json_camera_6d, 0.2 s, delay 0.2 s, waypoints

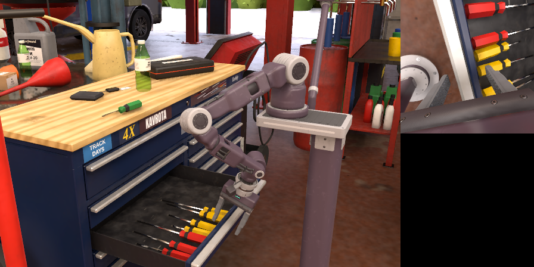R 88 297 1354, -31 83 47, -84 -47 28, 76. Camera 801, -1 -94 -34
{"arm": {"position": [0.088, 0.297, 1.354], "rotation": [-0.453, 0.303, -0.839, -0.838, -0.467, 0.283], "gripper": 0.076}}

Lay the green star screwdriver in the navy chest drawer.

{"arm": {"position": [0.073, 0.241, 1.343], "rotation": [-0.453, 0.300, -0.840, -0.834, -0.475, 0.281], "gripper": 0.076}}
